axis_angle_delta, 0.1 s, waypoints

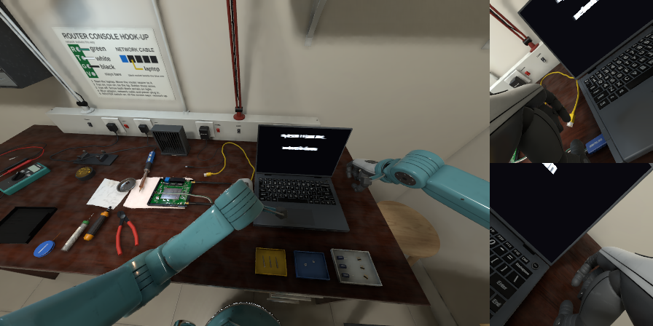R 555 -353 805, 0 0 -100, 100 0 0, 10, tips 17 26 107, 17 68 108, 6 35 76. L 440 15 818, 1 -4 -100, -99 -13 -1, 19, tips 17 -23 106, 17 -71 108, 6 -44 74. Base. Head 3 47. Camera 182 5 1279, 68 4 -73, 6 -100 0

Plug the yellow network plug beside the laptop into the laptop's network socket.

right position: 0.0 0.0 0.0; rotation: -0.99 0.11 -0.11 0.2; gripper: 1.1; thumb: 0.0 0.1 -0.1; index: 0.0 0.0 0.0; middle: 0.0 0.0 -0.1
left position: 0.2 0.0 0.0; rotation: -0.01 -0.01 -1.00 1.9; gripper: 1.9; thumb: 0.0 -0.1 0.0; index: 0.0 0.1 0.0; middle: 0.0 0.0 0.0
base: 0.0 0.0 0.0
head: -0.1 0.0
